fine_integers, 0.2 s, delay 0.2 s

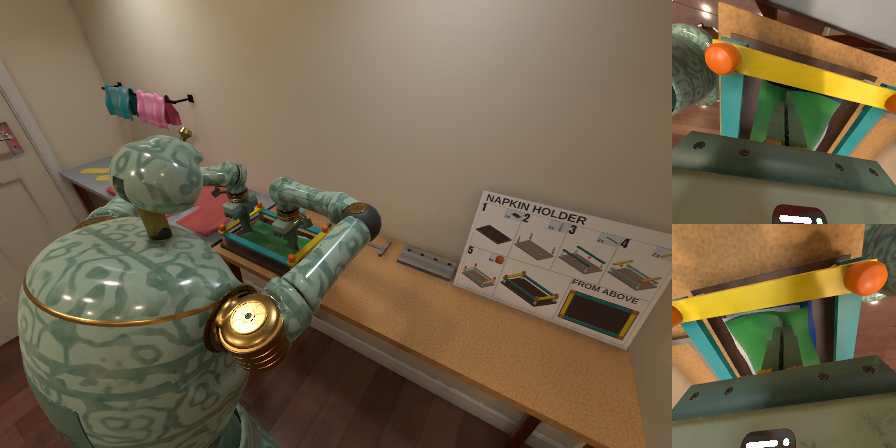R 519 2 64, 6 1 -100, -100 -1 -6, 2. L 514 203 67, 6 0 -100, 100 1 6, 2. Base. Camera -79 -517 687, 71 42 -57, 51 -86 0
51885,155,6369,-21942,21790,-581,217,51405,20335,6745,21741,22028,624,216,0,0,0

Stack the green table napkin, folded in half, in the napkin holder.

51648,235,6091,-22017,21842,-552,297,51143,20321,6405,21806,22095,630,272,1,5,0
